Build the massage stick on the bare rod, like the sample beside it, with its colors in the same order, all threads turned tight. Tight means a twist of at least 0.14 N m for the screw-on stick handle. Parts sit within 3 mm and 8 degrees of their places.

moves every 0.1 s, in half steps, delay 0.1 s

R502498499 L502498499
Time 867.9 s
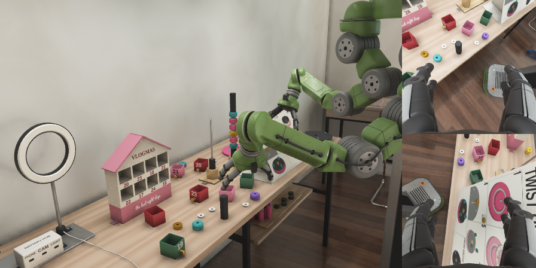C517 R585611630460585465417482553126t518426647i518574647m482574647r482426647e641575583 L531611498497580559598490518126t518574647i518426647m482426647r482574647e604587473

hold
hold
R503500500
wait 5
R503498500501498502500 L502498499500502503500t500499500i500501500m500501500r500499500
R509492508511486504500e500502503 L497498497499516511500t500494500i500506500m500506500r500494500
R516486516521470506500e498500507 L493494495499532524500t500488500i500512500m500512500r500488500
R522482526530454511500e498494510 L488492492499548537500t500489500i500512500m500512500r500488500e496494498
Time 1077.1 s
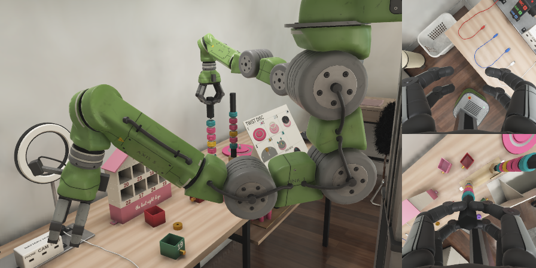C517 R508580624500600500593500538002t519490631i518508631m482508631r482492631e549531561 L434591396466594494482500598052t518534633i518467633m482466633r482534633e522572401

Ri501485490m501484489r501515490
Ri501485490m501484489r501515490
Ri501485490m501484489r501515490
Ri501485490m501484489r501515490
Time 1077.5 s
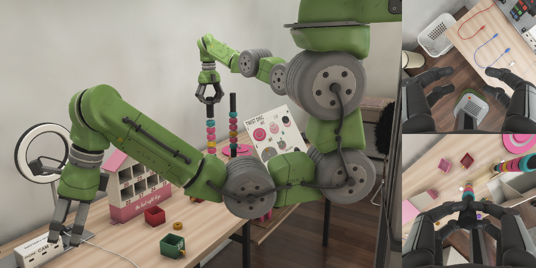C517 R508580625500600499593500538002t519490631i518508631m482508631r482492631e549531561 L434591396466594494482500598052t518534633i518467633m482466633r482534633e522572401

Ri501485490m501484489r501515490
Ri501485490m501484489r501515490
R502498495i501485490m501484489r501515490
R503494493i501485490m501484489r501515490
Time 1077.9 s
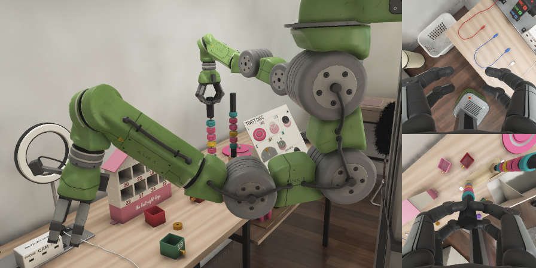C517 R508580624500600499593500538002t519490631i518508631m482508631r482492631e549531560 L434591396466594494482500598052t518534633i518467633m482466633r482534633e522572400

R505496494i501485490m501484489r501515490
R504500495i501485490m501484489r501515490
R504506495i501485490m501484489r501515490
R502508496i501485490m501484489r501515490
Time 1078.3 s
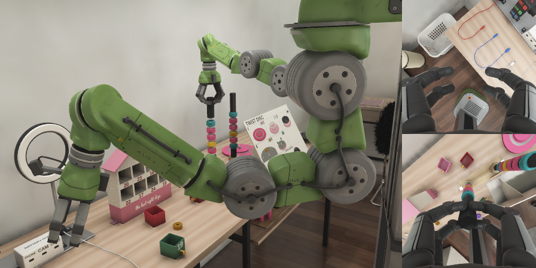C517 R508580624500600499593500538002t519490631i518508631m482508631r482492631e549531560 L434591396466594494482500598052t518534633i518467633m482466633r482534633e522572400

R502508496i501485490m501484489r501515490
R502508496i501485490m501484489r501515490
R502506496i501485490m501484489r501515490
Ri501485490m501484489r501515490
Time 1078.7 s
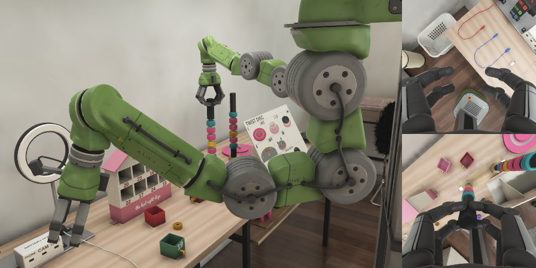C517 R508581624500600500593500538002t519489631i518508631m482508631r482492631e549533560 L434591396466594494482500598052t518534633i518467633m482466633r482534633e522572400

R502498496i501485490m501484489r501515490
Ri501485490m501484489r501515490
Ri501485490m501484489r501515490
R503498497i501485490m501484489r501515490
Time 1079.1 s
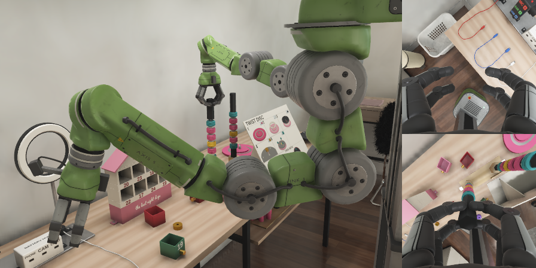C517 R508581624500600500593500538002t519489631i518508631m482508631r482492631e549533560 L434591396466594494482500598052t518534633i518467633m482466633r482534633e522572400

Ri501485490m501484489r501515490
Ri501485490m501484489r501515490
Ri501485490m501484489r501515490
Ri501485490m501484489r501515490
Ri501485490m501484489r501515490
R502500496500502500500i501485490m501484489r501515490
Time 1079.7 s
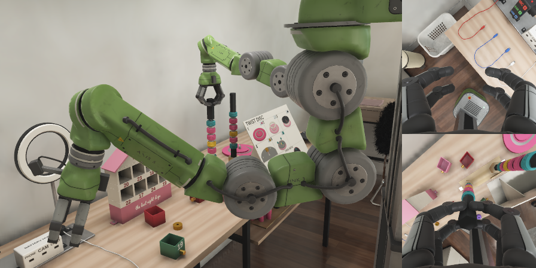C517 R508581624500600500593500538002t519489631i518508631m482508631r482492631e549533560 L434591396466594494482500598052t518534633i518467633m482466633r482534633e522572400

R502500496500514500500i501485490m501484489r501515490
R502500495500530500500i501485490m501484489r502515491
R503500497500560500500i502485490m501484489r502515490
R503500497500588500500i502485490m501484489r502515490
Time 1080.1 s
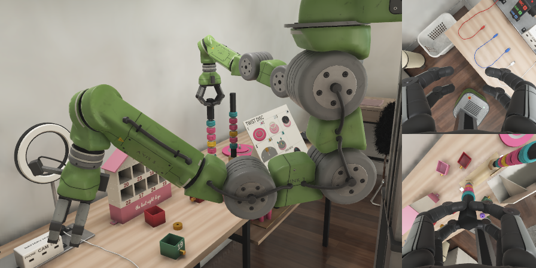C517 R508581624500600499597500522003t519489631i518508631m482508631r482492631e549533560 L434591396466594494482500598052t518534633i518467633m482466633r482534633e522572400

R503500497500602500500i502485490m501484489r502515490
R502500496500604500500i502485490m501484489r502515490
R502500496500606500500i502485490m501484489r502515491
R503500497500606500500i502485490m502484489r502515491
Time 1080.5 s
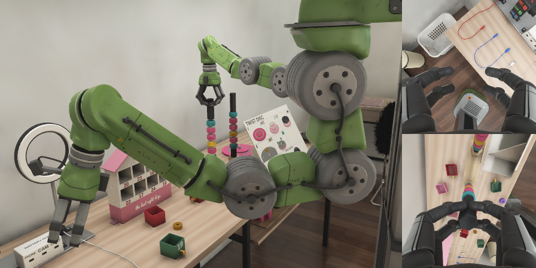C517 R508581624500600500587500451003t519489631i518508631m482508631r482492631e549537561 L434591396466594494482500598052t518534633i518467633m482466633r482534633e522572400

R503500497500608500500i502485490m502484489r502515491
R503502497499606497500i502485490m502484489r502515490
R502502496498606499500i502485490m502484489r502515491
R502502496500606500500i502485490m502484489r502515491
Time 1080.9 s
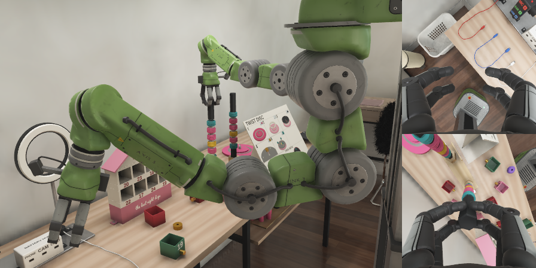C517 R508581624500600500526500404002t519489631i518508631m482508631r482492631e548540561 L434591396466594494482500598052t518534633i518467633m482466633r482534633e522572400

R503502497500606500500i502485490m502484489r502515491
R502502496498606499500i502485490m502484489r502515491
R503502497498606499500i502485490m502484489r502515490
R503502497498606499500i502485490m502484489r502515491
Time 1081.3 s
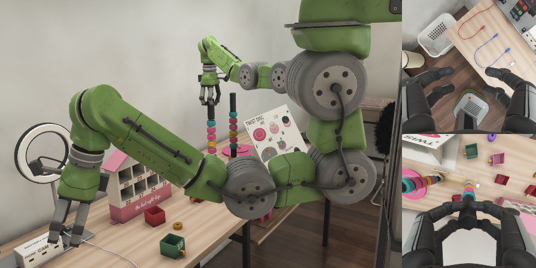C517 R508581624500600500442499419003t519489631i518508631m482508631r482492631e548542562 L434591396466594494482500598052t518534633i518467633m482466633r482534633e522572401

R503502497501606498500i502485490m502484489r502515491
R502502496501606498500i502485490m502484489r502515491
R502502496500604500500i502485490m502484489r502515491
R503502497498604499500i502485490m502484489r502515490
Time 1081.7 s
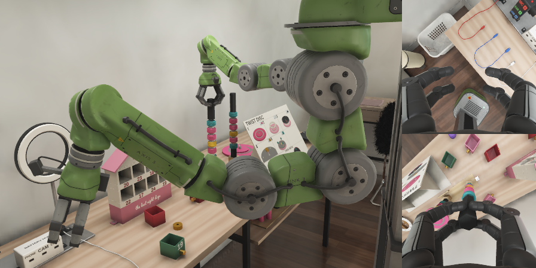C517 R508581624500600500402500483003t519489631i518508631m482508631r482492631e548543562 L434591396466594494482500598052t518534633i518467633m482466633r482534633e522572401

R503502497498606499500i502485490m502484489r502515490
R503502497500608500500i502485490m502484489r502515491
R504502495500606500500i502485490m502484489r502515491
R504502495500606500500i502485490m502484489r502515490
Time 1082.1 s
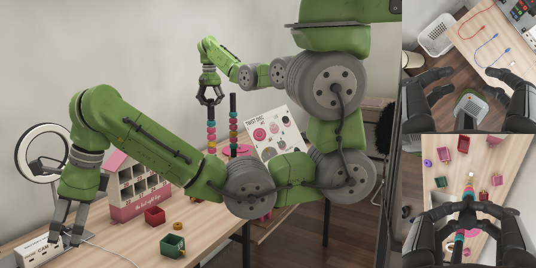C517 R508582624500600500413500549003t519489631i518508631m482508631r482492631e547543562 L434591396466594494482500598052t518534633i518467633m482466633r482534633e522572401

R503502497500606500500i502485490m502484489r502515491
R502502496500606500500i502485490m502484489r502515490
R502502496500606500500i502485490m502484489r502515491
R503502497500604500500i502485490m502484489r502515491
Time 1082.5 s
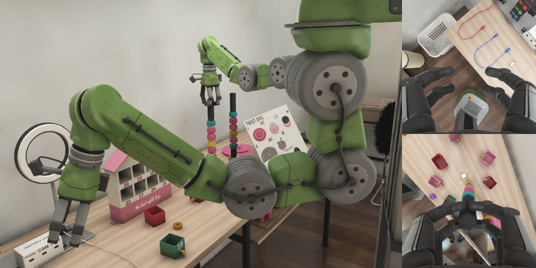C517 R508582624500600500483500599003t519489631i518508631m482508631r482492631e548543562 L434591396466594494482500598052t518534633i518467633m482466633r482534633e522572401

R503502497500570500500i502485490m502484489r502515491
R503502497500528500500i502485490m502484489r502515491
Ri502485490m502484489r502515491
Ri502485490m502484489r502515491
